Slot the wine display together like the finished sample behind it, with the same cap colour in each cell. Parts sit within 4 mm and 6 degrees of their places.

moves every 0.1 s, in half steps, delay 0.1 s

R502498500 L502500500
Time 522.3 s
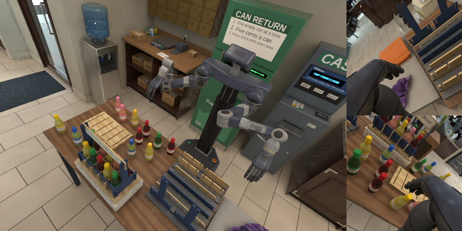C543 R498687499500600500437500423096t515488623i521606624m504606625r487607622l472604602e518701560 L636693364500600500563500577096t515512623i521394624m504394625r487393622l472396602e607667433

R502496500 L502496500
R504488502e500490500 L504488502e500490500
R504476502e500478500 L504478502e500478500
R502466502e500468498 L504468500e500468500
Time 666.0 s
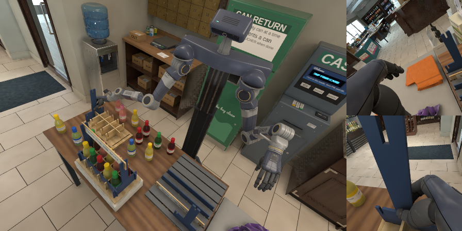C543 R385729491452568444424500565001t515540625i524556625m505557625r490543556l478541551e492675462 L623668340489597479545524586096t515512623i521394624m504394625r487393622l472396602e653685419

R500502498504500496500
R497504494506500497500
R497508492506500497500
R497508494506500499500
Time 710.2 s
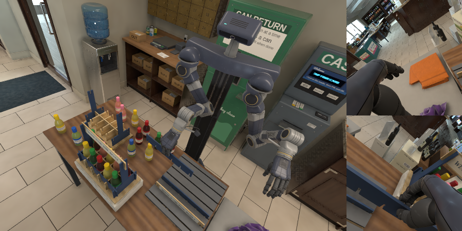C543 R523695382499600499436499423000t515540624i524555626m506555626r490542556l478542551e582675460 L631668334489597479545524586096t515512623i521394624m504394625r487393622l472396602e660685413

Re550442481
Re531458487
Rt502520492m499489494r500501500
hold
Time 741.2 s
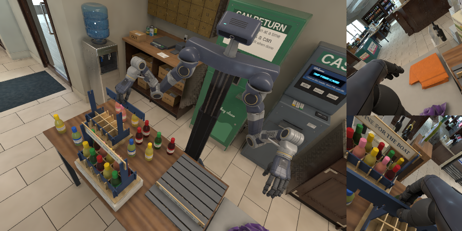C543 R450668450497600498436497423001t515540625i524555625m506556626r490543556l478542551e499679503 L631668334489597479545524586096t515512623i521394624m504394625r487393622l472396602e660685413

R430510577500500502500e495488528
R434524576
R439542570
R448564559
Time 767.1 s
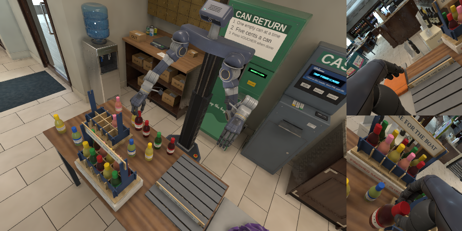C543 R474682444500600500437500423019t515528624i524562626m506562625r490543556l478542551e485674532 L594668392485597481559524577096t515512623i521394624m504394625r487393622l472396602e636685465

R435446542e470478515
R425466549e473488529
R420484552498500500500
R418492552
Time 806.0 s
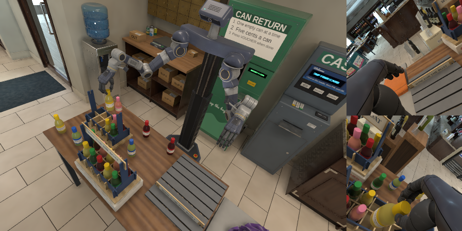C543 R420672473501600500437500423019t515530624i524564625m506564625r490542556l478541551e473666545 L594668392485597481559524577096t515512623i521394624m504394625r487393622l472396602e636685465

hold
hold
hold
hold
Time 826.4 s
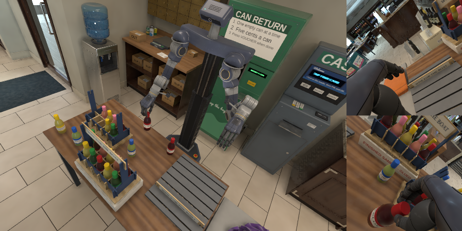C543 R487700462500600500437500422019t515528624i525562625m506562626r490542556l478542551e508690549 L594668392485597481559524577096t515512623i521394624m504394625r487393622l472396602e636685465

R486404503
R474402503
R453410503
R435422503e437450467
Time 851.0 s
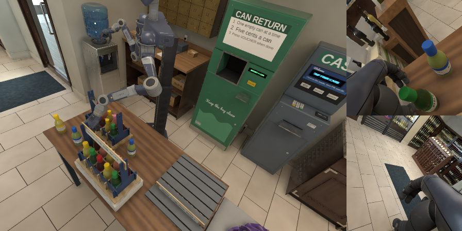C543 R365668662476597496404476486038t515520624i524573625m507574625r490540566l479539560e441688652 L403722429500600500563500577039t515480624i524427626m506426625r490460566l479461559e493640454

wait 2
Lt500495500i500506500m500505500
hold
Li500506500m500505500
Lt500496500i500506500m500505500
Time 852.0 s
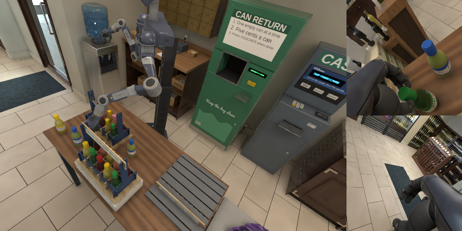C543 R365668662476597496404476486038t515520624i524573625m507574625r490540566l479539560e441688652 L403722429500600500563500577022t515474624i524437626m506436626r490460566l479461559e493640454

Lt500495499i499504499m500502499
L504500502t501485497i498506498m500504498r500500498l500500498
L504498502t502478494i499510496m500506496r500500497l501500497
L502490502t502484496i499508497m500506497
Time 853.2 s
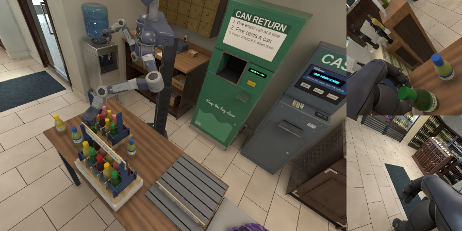C543 R365668662476597496404476486038t515520624i524573625m507574625r490540566l479539560e441688652 L403705428500600500563500577019t515472624i525439625m506437625r490459558l479460553e495630453

Lr500499498l500499499
hold
hold
L502478502r499498499
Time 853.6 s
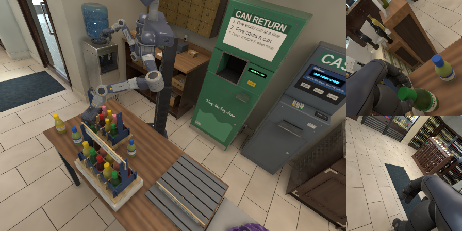C543 R365668662476597496404476486038t515520624i524573625m507574625r490540566l479539560e441688652 L403705428500600500563500577019t515472624i525439625m506437625r490458556l478459551e495629453

L502454504
L501430508
L500416516e506446497
Re500498500 L499408532e502444498
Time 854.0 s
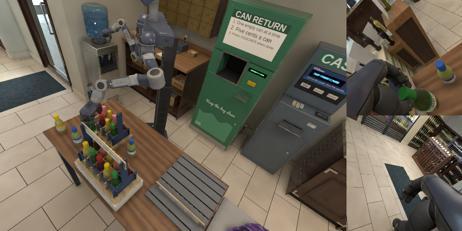C543 R365668661476597496404476486038t515520624i524573625m507574625r490540566l479539560e441688652 L403694429500600500563500577019t515472624i525439625m506437625r490457556l478458551e497624452

L495410550e502450500
L491424567500498502500e492454499
L489444583e478464498
L488464593502500500500e470480495
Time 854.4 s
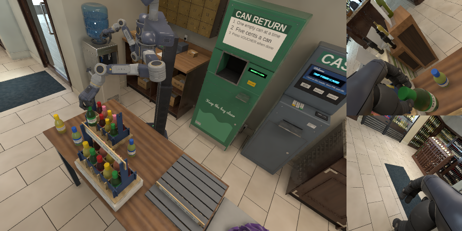C543 R365668662476597496404476487038t515520624i524573625m507574625r490540566l479539560e441688652 L401676441499600499563501578019t515472624i525439625m506437625r490457556l478458551e497613452

L488478599e461490492
L488490595e451494491
L489496585e444496492
L493498566e452496495
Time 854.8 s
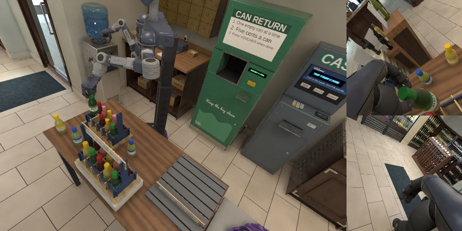C543 R365668662476597496404476486038t515520624i524573625m507574625r490540566l479539560e441688652 L398673462499600500563500578019t515472624i525439625m506437625r490457556l478458551e489610451

L497498544
L500498522
L501498508
hold
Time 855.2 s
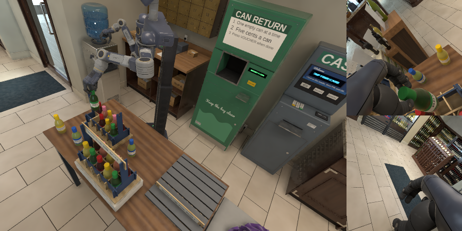C543 R365668662476597496404476486038t515520624i524573625m507574625r490540566l479539560e441688652 L397673471499600500563500578019t515472624i525439625m506437625r490457556l478458551e481610450

hold
L502516500
L502536500
L504556502
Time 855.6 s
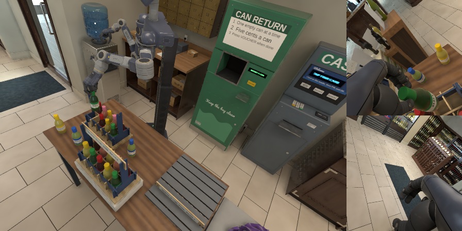C543 R365668662476597496404476486038t515520624i524573625m507574625r490540566l479539560e441688652 L397675470500600500563500578019t515472624i525439625m506437625r490457556l478458551e481611450

L504568502e490538497
L502568500500502500500e488534497
L502562500e490534501
L504552502
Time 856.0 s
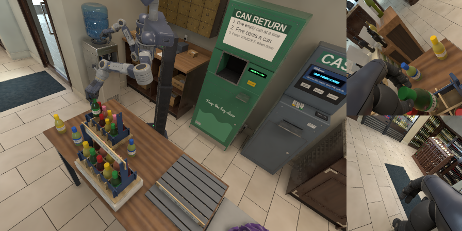C543 R365668662476597496404476486038t515520624i524573625m507574625r490540566l479539560e441688652 L397690470500600501564499577019t515472624i525439625m506437625r490457556l478458551e479619449

L502540502
L502534500
L502532500
L502538502
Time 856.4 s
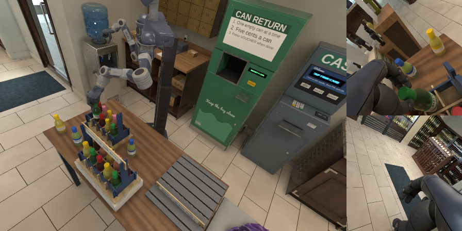C543 R365668662476597496404476486038t515520624i524573625m507574625r490540566l479539560e441688652 L397700470500600501564500577019t515472624i525439625m506437625r490457556l478458551e478626450

L504548502e491530505
L502554500e491530505
L502554500e491532507
L502546500e493528505
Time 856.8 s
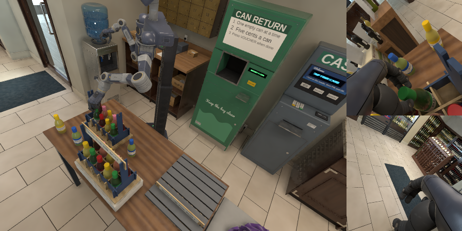C543 R365668662476597496404476486038t515520624i524573625m507574625r490540566l479539560e441688652 L397712470500600501564500577019t515472624i525439625m506437625r490457556l478458551e477632451

L502532502e493522505
L504514502e498512504
Lt503480493i497512496e498502502
L504502500
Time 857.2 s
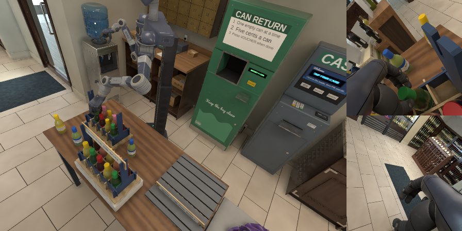C543 R365668662476597496404476486038t515520624i524573625m507574625r490540566l479539560e441688652 L397717470500600500564500577019t515472624i525439625m506437625r490457556l478458551e476637452

hold
Lt502484495i498509497m500507497
Lt501495499i500503499m500502499
Lt500501500i500499500m500499500
Lt500502500i500498500m500498500
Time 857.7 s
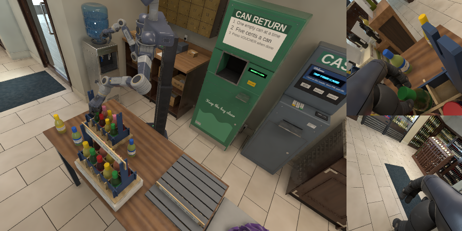C543 R365668662476597496404476486038t515520624i524573625m507574625r490540566l479539560e441688652 L397717470499600500564500577020t515473624i524438626m506437625r490457556l478458551e476637452

L504500502t500503500i500497500m500497500
L504484500t500504500i500496500m500496500
L502462500t500508500i500488499m500491500r500502504l500501502
L498438500t500505501i500491500r500501503l501502505e501464492
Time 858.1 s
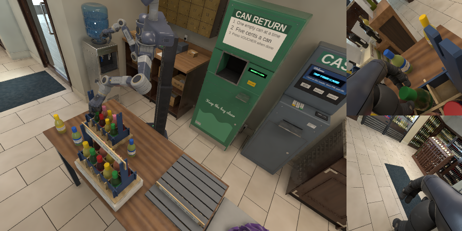C543 R365668662476597496404476486038t515520624i524573625m507574625r490540566l479539560e441688652 L397716470500600501564500577026t515475624i524435626m506434625r490457556l478458551e477636451

L490428497r500502507l500501504e495456491
L459448490m501498500r500500504e464466496
L426478480r500500504l501501503e438486502
L408494474r500500502e427504509
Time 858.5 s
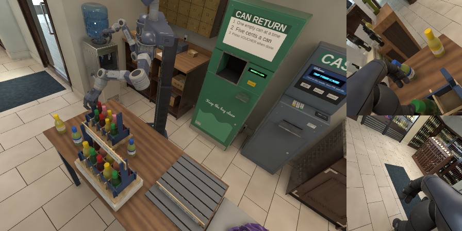C543 R365668662476597496404476486038t515520624i524573625m507574625r490540566l479539560e441688652 L393704469500600500563500577040t514481625i524426626m506426625r490459562l478460556e474628450

L406500474r500500502l501501503e426506513
L408500474r500500502e426506517
L410500475r500500502e426504520
L410498475r500501501l500500501
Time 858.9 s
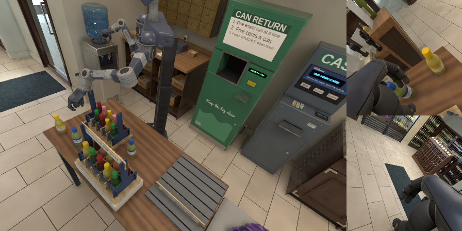C543 R365668662476597496404476486038t515520624i524573625m507574625r490540566l479539560e441688652 L369703462500600501564499577040t514480625i524426626m507426625r490459565l479461559e458629452

L410498475498498502500r500501501
L410500475
L410502475e423508542
L420514476e427512547
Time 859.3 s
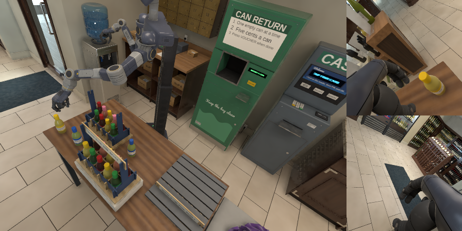C543 R365668662476597496404476487038t515520624i524573625m507574625r490540566l479539560e441688652 L348704457501600501563499578040t514480625i524426626m507426625r490460566l478461560e442631459

L438526480e441522546
L467534489
L490530495
L502518498
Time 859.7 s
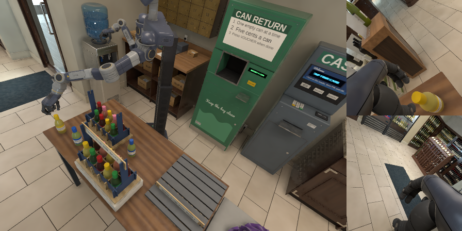C543 R365668662476597496404476486038t515520624i524573625m507574625r490540566l479539560e441688652 L336710453500600501563499578040t514480625i524426626m507426625r490460566l478461560e430634468

hold
L502500500
L502500500500500500500
hold
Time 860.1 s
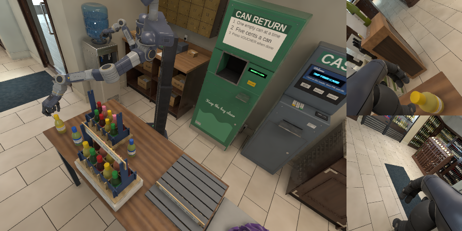C543 R365668662476597496404476487038t515520624i524573625m507574625r490540566l479539560e441688652 L336711453500600500563500578040t514480625i524426626m507426625r490460566l478461560e429636469

L502500502
L502510504
L502524504
L502532504
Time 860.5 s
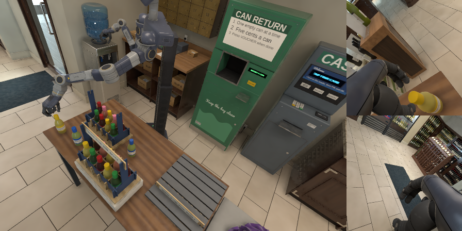C543 R365668662476597496404476486038t515520624i524573625m507574625r490540566l479539560e441688652 L336713453500600500563500578040t514480625i524426626m507426625r490460566l478461560e429637469

L502536502
L502532500
L504524500
L504512502
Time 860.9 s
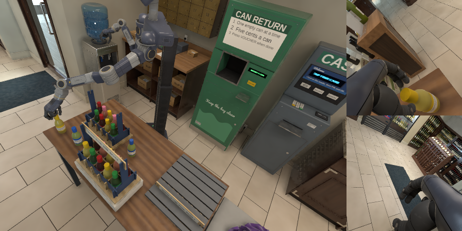C543 R365668662476597496404476486038t515520624i524573625m507574625r490540566l479539560e441688652 L336720454500600500563500578040t514480625i524426626m507426625r490460566l478461560e427641472

L504502500
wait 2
Lt501494500i499506500m500504501
hold
Lt500494500i500506500m500505500
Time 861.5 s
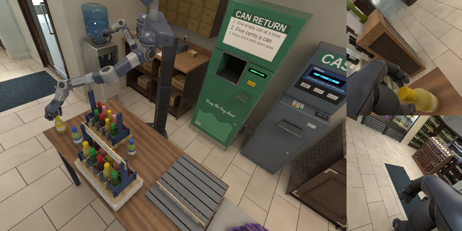C543 R365668662476597496404476486038t515520624i524573625m507574625r490540566l479539560e441688652 L336722454500600500563500578038t515480625i524427626m507426625r490460566l478461560e427642473

Lt500494500i500506500m500506500
Lt500495500i500506500m500506500
Lt500494500i500506500m500505500
Lt500499500i500506500m500506500
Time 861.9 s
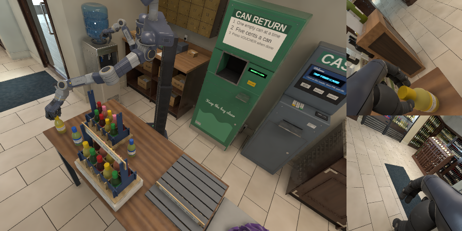C543 R365668662476597496404476486038t515520624i524573625m507574625r490540566l479539560e441688652 L336722454500600500563500578023t515472625i524435626m507433626r490460566l478461560e427642473

Lt500493498i500503499m500503499
Lt501485495i499506497m499506497r500500497l501499498
Lt502476492i498508497m499508496
Lt502477492i498510497m499510496r500500497l501500497
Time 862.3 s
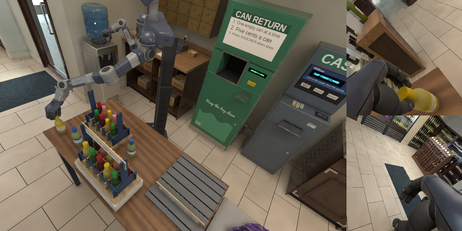C543 R365668662476597496404476486038t515520624i524573625m507574625r490540566l479539560e441688652 L336722454500600500563500578021t515472625i524437626m506436626r490460566l479461559e427642473

Li498511497r500500497l501500498
L502494500m500511496r500500497l500500498
L502490500r500500497l500500498
L502478500r500500497l500500498e496484496
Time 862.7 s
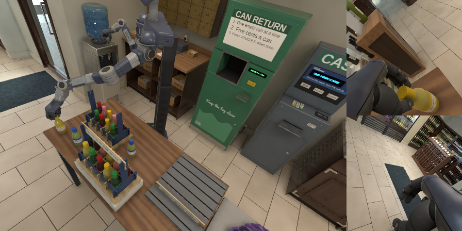C543 R365668662476597496404476486038t515520624i524573625m507574625r490540566l479539560e441688652 L336722454500600500563500578019t515470624i524437626m506435626r490460562l479460556e427642473

L502462500
L504448502i498512496m500511495r500499497l500499498
L504436502
L504438500
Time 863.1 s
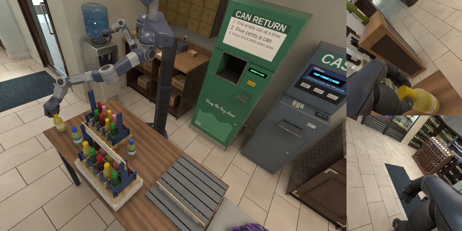C543 R365668662476597496404476486038t515520624i524573625m507574625r490540566l479539560e441688652 L336715454500600500563500578019t515470624i524437626m506435626r490460559l479460554e428638470

L502452500r500499498l500499498
L502470502
hold
Lr500498499
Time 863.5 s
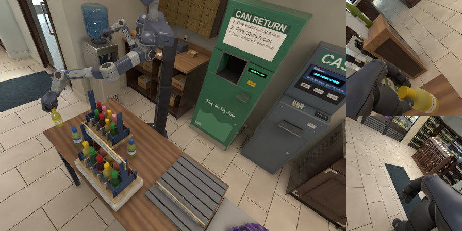C543 R365668662476597496404476486038t515520624i524573625m507574625r490540566l479539560e441688652 L336705454500600500563500578019t515470624i524437626m507435625r490459556l478459551e430633467

L502496500
hold
L512490505e502490496
L527482513e518486484
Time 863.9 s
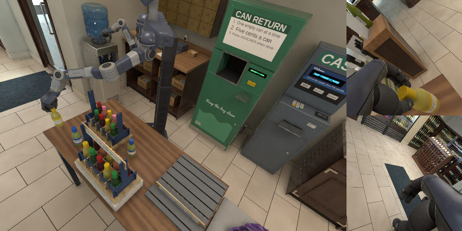C543 R365668662476597496404476486038t515520624i524573625m507574625r490540566l479539560e441688652 L336705454500600500563500578019t515470624i524437626m507435625r490457556l478459551e430633467

L546470521e533480471
L565460529e548472463
L579450534500502500500e554466461
L584448539e558470466
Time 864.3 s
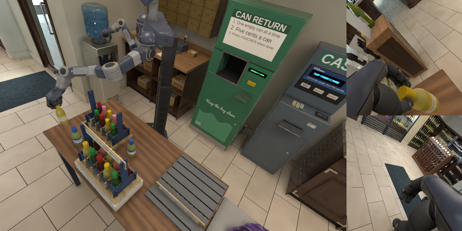C543 R365668662476597496404476486038t515520624i524573625m507574625r490540566l479539560e441688652 L345699458500600500563500578019t515470624i524437626m507435625r490457556l478459551e438628461

L586448541500500500500e555468471
L584446541e551466477
L586448541e552470479
L586446541500500500500e554468483
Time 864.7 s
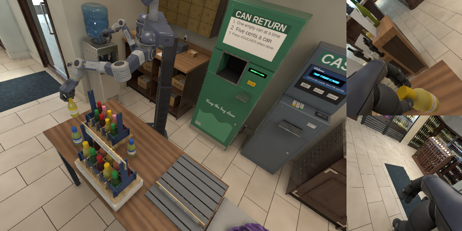C543 R365668662476597496404476487038t515520624i524573625m507574625r490540566l479539560e441688652 L363688467499600499563502577019t515470624i524437626m507435625r490457556l478459551e451621454

L582448541e550466487
L579450538e539468494
L565458531500500498500e533476495
L548470523e522482498
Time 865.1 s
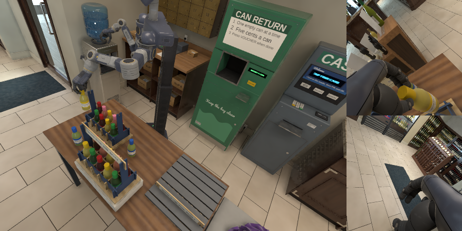C543 R365668662476597496404476486038t515520624i524573625m507574625r490540566l479539560e441688652 L381677475498600499563502577019t515470624i524437626m507435625r490457556l478459551e463614451

L529482513e514486499
L512492505e504494500
hold
L502498502
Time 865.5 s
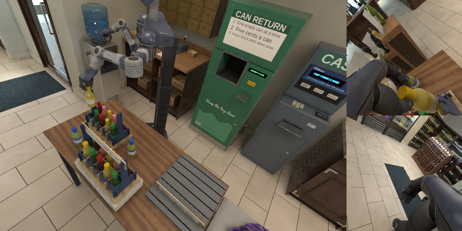C543 R365668662476597496404476486038t515520624i524573625m507574625r490540566l479539560e441688652 L388673478498600499563502577019t515470624i524437626m507435625r490457556l478459551e467611450

hold
L502506504
L499524506
L495546506t503479493
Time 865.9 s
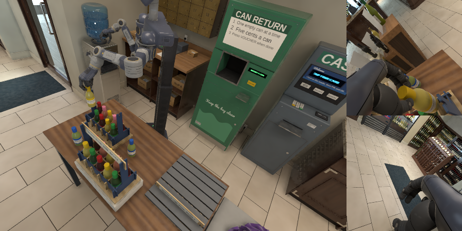C543 R365668662476597496404476486038t515520624i524573625m507574625r490540566l479539560e441688652 L388673478499600499563502577019t515470624i524437626m507435625r490457556l478459551e466611450

L495564506e480536502
Re500500500 L495570506e482538502
L495566506500500502500e483542504
L497556508e485538505
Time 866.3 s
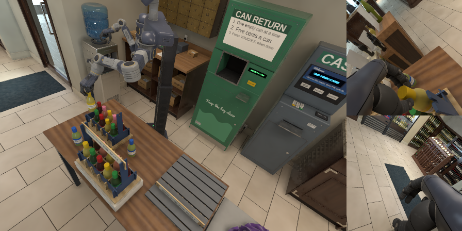C543 R365668662476597496404476486038t515520624i524573625m507574625r490540566l479539560e441688652 L386685480499600499563501577019t515470624i524437626m507436625r490457556l478459551e463619451

L499546506e487530505
L500538504e487520505
L500532502
L502534502
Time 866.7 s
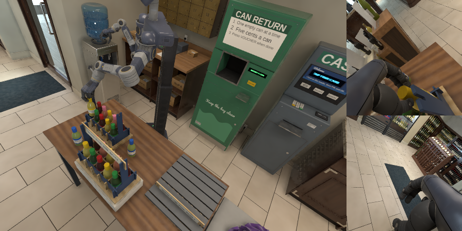C543 R365668662476597496404476486038t515520624i524573625m507574625r490540566l479539560e441688652 L385698481498600499563502577019t515470624i524437626m507436625r490457556l478459551e460626451

L502542500
L502550500
L502558500e491534509
L504554502e491526507
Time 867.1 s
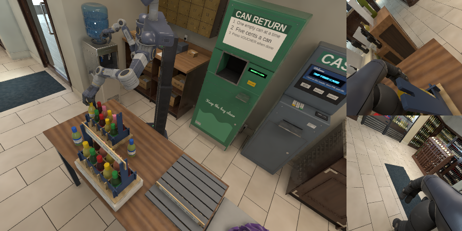C543 R365668662476597496404476486038t515520624i524573625m507574625r490540566l479539560e441688652 L385708481498600499563502577019t515470624i524437626m507436625r490457556l478459551e459632453

L502538500
L502522500
hold
hold
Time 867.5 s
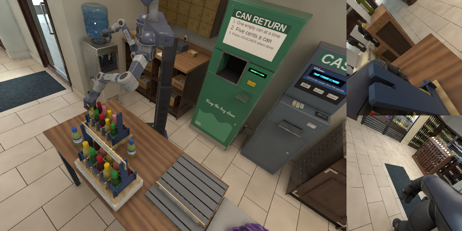C543 R365668662476597496404476486038t515520624i524573625m507574625r490540566l479539560e441688652 L385717481498600499563502577019t515470624i524437625m507436625r490457556l478459551e458637454

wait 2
L504504500t501489497i499506498m500505498
Lt500499500i500500501m500501500
Lt500501500i500498500m500498500
L502500502t500503500i500497500m500497500
L502486502t500503500i500496499m500496500
